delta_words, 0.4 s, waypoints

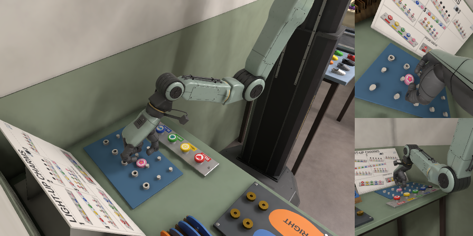R -111 683 592, -1 100 0, -83 -1 -55, 20, tips 22 29 129, 23 84 130, 8 52 90, -13 49 79. Camera 1535, 1 65 76, 100 -1 0

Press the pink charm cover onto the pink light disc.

R left 1 down 4 near 2 tipnear 1t500501500m500500499r500500500
